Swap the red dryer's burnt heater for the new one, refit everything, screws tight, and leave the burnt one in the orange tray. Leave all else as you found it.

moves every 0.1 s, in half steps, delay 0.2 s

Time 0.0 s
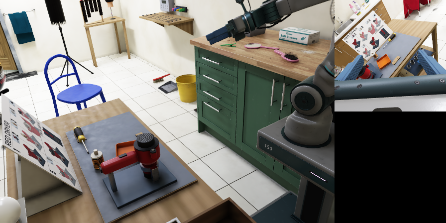C528 R532565501407536506520538590110e639521431

hold
B500500498
B500500493
B500500484
B500500475
B500500467
R500500502 B500500461
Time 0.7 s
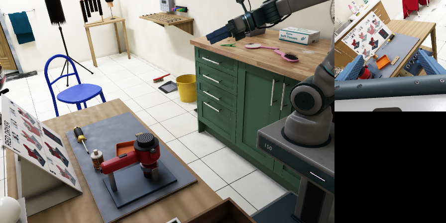C528 R533565504407536509523538590110e638521431

B500500454
B500500447
B500500441
B500500435
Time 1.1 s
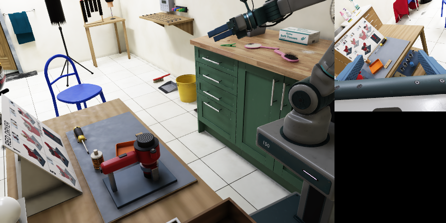C528 R537565513408536518531538587110e635521430

R502500500 B500500430
B500500425
B500500421
B500500418
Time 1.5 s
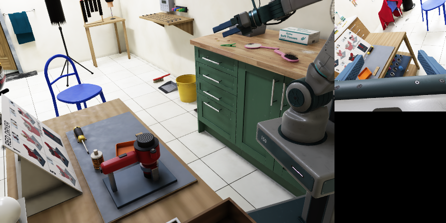C528 R547565528413536534547538580110e628521429

B500500415
B500500412
B500500411
R500500502 B500500411
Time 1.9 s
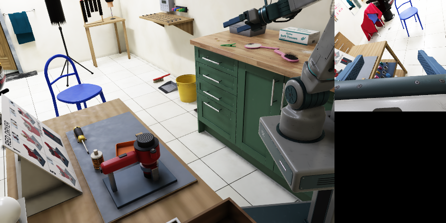C528 R564565545423536553564538567110e619521430

B500500411
B500500411
B500500413
B500500416
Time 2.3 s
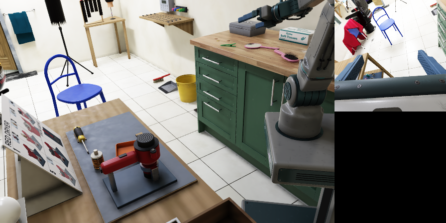C528 R585565558439536571579538549110e610521433

B500500420
B500500423
B500500428
B500500433
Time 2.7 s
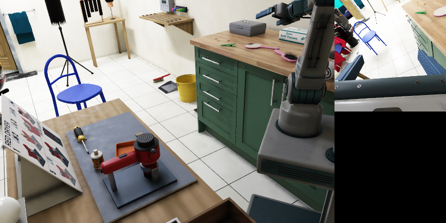C528 R611565566460536584589538526110e601521439

B500500439
R498500500 B500500444
B500500451
B500500458
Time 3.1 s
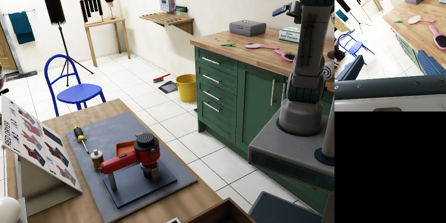C528 R628565567475536590592538511110e598521443

B500500466
B500500474
B500500482
B500500489
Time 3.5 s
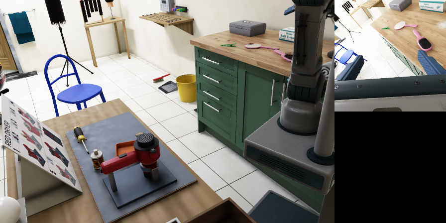C528 R641565566486536592593538499110e595521447

R498500500 B502500496
B511500500
B526500501
B541500500
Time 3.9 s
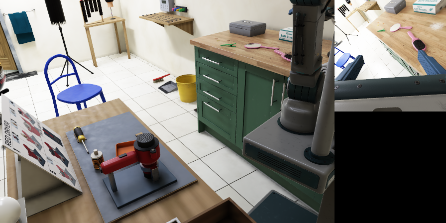C528 R644565566490536593592538496110e594521448

B552500500
B559500500
B562500500
R500500502 B560500500
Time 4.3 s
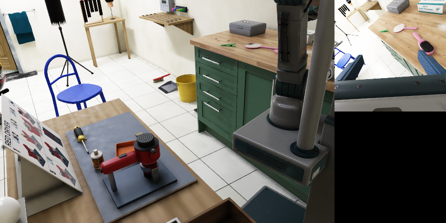C528 R634565577490536593592538496110e584521459

B554500500
B544500500
B530500500
B515500500
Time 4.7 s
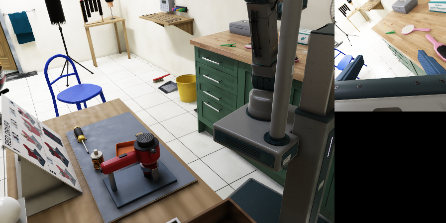C528 R618565596490536593593538496110e568521478

B504500503
B501500511
B503500521
R498500502 B506500531
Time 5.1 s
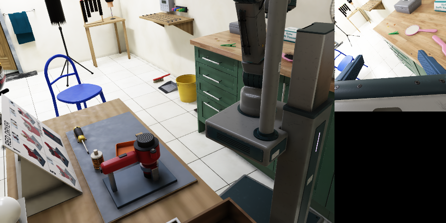C528 R613565602489536593592538496110e563521484

B508500540
B510501548
B512501556
B514501562
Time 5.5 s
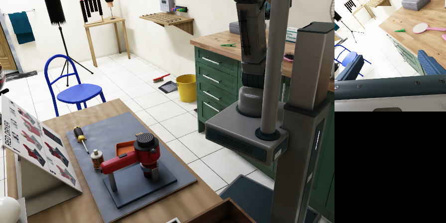C528 R601565605481536591592538505110e563521483

R498500500 B515501568
B515501574
B516501579
R500500500 B517501582
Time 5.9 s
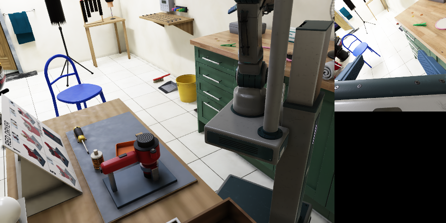C528 R582565608467536587591538519110e563521481

B518502585
B518502587
R500500500 B518502587
B518502584
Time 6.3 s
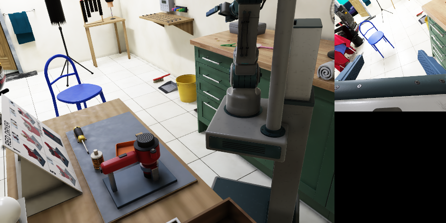C528 R552565607448536577584538539110e563521479

B518502583
B517501580
B516501576
B515501572
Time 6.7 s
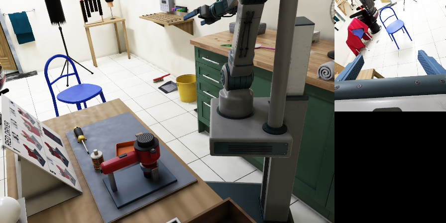C528 R522565598430536562571538559110e565521477

B514501567
B513501560
B511501552
B510501545
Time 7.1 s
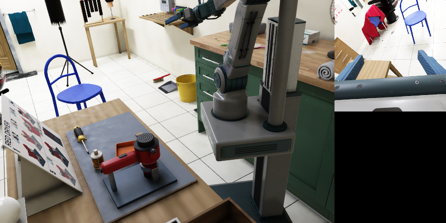C528 R499565585419536546558538573110e566521475

R502500500 B508501536
B506501527
R502500502 B503500517
B501500509
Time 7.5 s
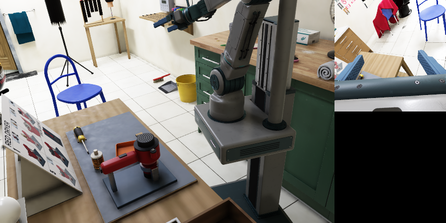C528 R486565574413536535547538580110e567521474

hold
hold
hold
hold
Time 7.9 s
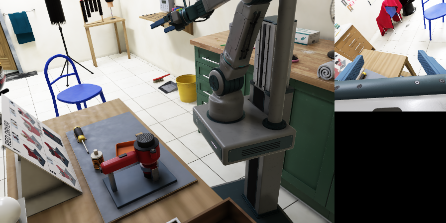C528 R484565571412536532545538581110e567521474

R496500501500498498500
R490500500503494496500
R482500501505490495500
R473498501507484493500e500488535
R463500503510478490500e497484548
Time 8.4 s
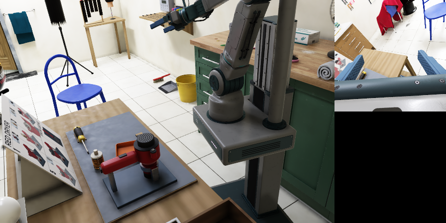C528 R483565571412537530544537582110e567521475

R455502504512474488500e491482559
R445506500513470486500e484480566
R438510497515464484500e476480573
R428516495519460483500e467484579
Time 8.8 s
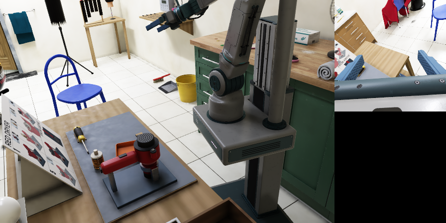C528 R476565572411541520533528590110e566518484

R420524493522456482500e454486581
R411530486524452480500e442490583
R406538481526450480500e430494581
R402546472528446481500
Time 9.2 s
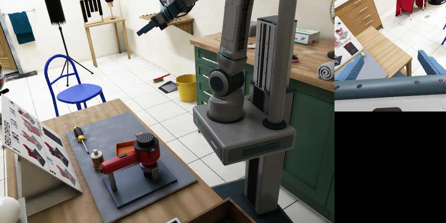C528 R461568571414550502509513599110e559514500

R397554463528442479500
R394562456530440479500
R394572446532438480500e386524542
R398578436532436480500e380530524
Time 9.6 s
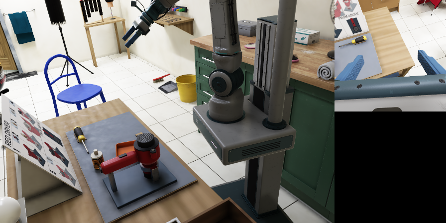C528 R438579564428567479466493594110e537515519

R400584423534434482500e377538508
R407588420534434482500e381544496
R414590413534434482500e384552480
R421590408534436484500e390556467
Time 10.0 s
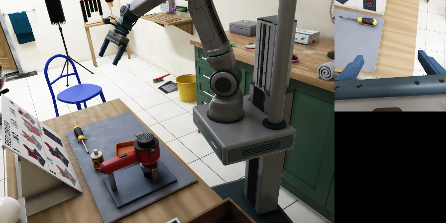C528 R419594552448580469430482569110e518520523

R432590406531438485500e401558455
R442586406531440487500e410560447
R450582405531442487500e421562441
R456576408528444489500e432562439
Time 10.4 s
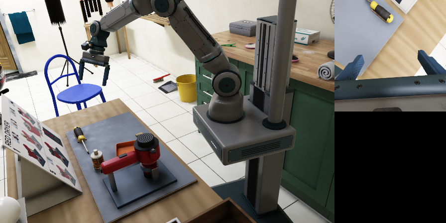C528 R403613534473592472405480525110e495532517

R465570414527450489500e442558438
R472564422524454490500e454554441
R479554429520460491500e464550444
R485546438518466493500e473544450
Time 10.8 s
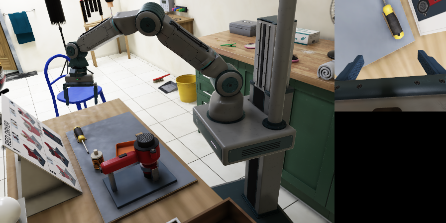C528 R393629514491598484402488482110e480544504

R489538449515472497500e481534458
R493530462511478498500
R495518475507486497500
R498510487
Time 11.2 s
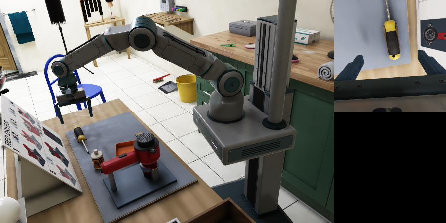C528 R390639501499600497410497457110e474554494

R499502494502498500500
hold
hold
hold
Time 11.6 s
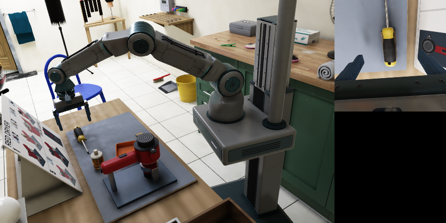C528 R389642497500600500413500451110e473556491

hold
R496516511500500500462
R492532521500502500460
R491550525500502500460
R492554519500502500478
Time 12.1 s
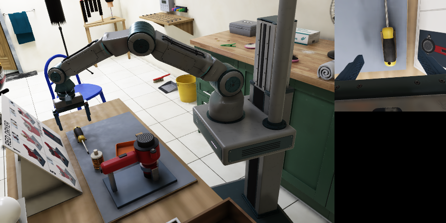C528 R389642498500600500413500451099e472557491

R496548511
R497534504
R502518500
R502506498
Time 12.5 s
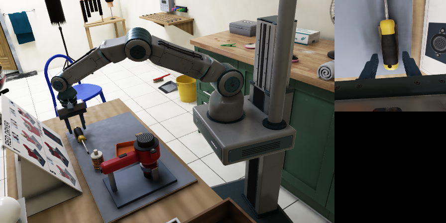C528 R387653502500600500412500452048e469562493

hold
hold
hold
hold
R500504500
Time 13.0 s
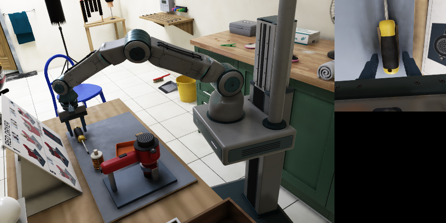C528 R388655502500600500412500452048e468563493

R498508500498500500500
R498512502
R500512502
R502512500
R502510498
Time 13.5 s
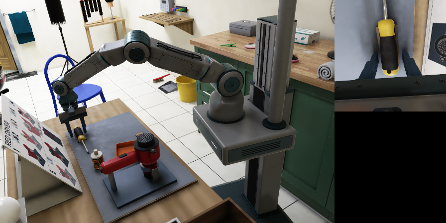C528 R387657502500600500412500452048e468564493

R500510500
R500500500
hold
hold
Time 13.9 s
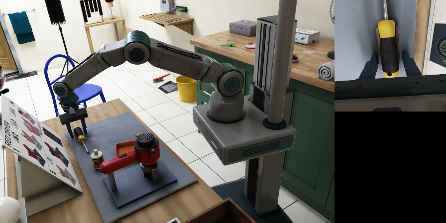C528 R387658502500600499412499452048e467564493

hold
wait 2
R500492500
R500484500
R500484500
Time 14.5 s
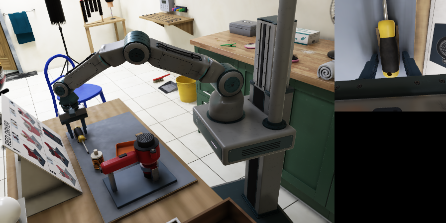C528 R387658502500600500412500452048e467564493

R500494500500500500460
R500498500500500500460
R500500500500500500460
R500500500500500500490
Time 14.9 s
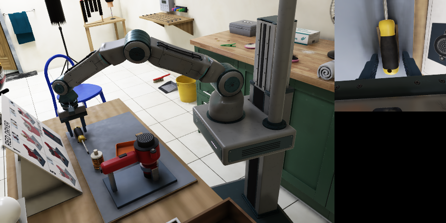C528 R387656502500600500412500452035e468563493

R500500500500500500490
R500498500500500500490
hold
hold
R500500500
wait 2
R500472500
R500444500500498502500
